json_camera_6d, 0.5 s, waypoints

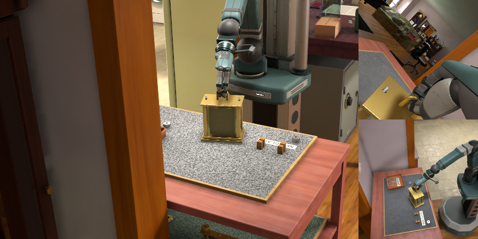R 142 -85 1850, -8 99 12, -22 10 -97, 0, tips 15 40 123, 21 52 125, 5 50 125. Base. Camera 897, -5 -90 -43
{"arm": {"position": [0.142, -0.085, 1.850], "rotation": [0.971, 0.106, -0.212, -0.223, 0.101, -0.970], "gripper": 0.000, "thumb": [0.015, 0.040, 0.123], "index": [0.021, 0.052, 0.125], "middle": [0.005, 0.050, 0.125]}, "base": [0.000, 0.000, 0.000]}

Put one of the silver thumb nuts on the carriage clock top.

{"arm": {"position": [0.142, -0.085, 1.850], "rotation": [0.971, 0.106, -0.213, -0.223, 0.101, -0.969], "gripper": 0.032, "thumb": [0.015, 0.023, 0.124], "index": [0.021, 0.071, 0.126], "middle": [0.005, 0.071, 0.125]}, "base": [0.000, 0.000, 0.000]}
